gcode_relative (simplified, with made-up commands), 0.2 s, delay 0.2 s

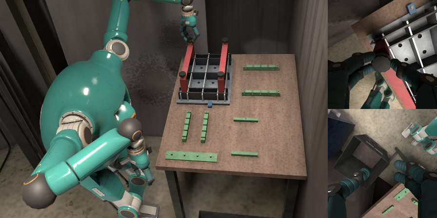R 310 -322 259, 0 0 -100, -68 73 0, 39, tips 0 -29 146, 12 27 147, -12 27 147. L 330 608 175, 0 0 -100, 87 -50 -1, 23, tips 0 21 145, 12 -19 146, -12 -20 146. Base. Camera 652 -992 1267, -23 68 -69, 97 19 -14

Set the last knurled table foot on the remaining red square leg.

T1 G91 G1 X0.0 Y0.0 Z0.0 A0.0 B0.0 C0.0 S39.5
T2 G91 G1 X-0.2 Y-0.4 Z-0.1 A0.0 B0.1 C-23.8 S8.1
